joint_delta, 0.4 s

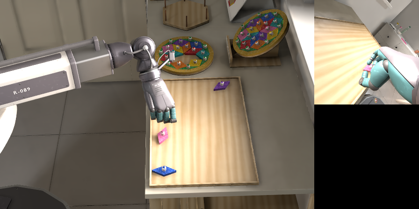R joints -32 91 80 -36 -87 86, 602 224 37, 0 1 -100, 61 -79 -1, 8, tips 18 29 104, 18 67 105, 6 36 87, -9 32 79, -18 32 70. Torso joints 511. Camera 874 -870 1154, -19 70 -68, 97 22 -4

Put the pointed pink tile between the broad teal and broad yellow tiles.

R535490497498459566499t500499501i500500500m500501499r500500499l500500500
